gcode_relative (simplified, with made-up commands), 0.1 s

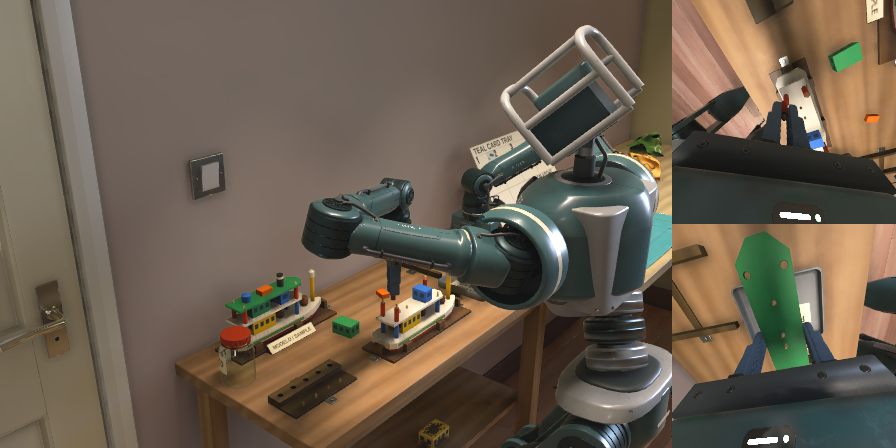R 382 -205 85, 2 0 -100, -100 -2 -2, 51. L 338 175 162, 0 1 -100, 80 -60 -1, 9. Base. Camera -479 1213 817, 64 -68 -36, -73 -68 -2

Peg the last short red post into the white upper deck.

T1 G91 G1 X-7.5 Y2.2 Z-3.4 A-0.2 B-0.1 C-0.3 S41.0
T2 G91 G1 X-0.3 Y-24.7 Z2.6 A0.0 B-0.5 C-1.2 S0.0
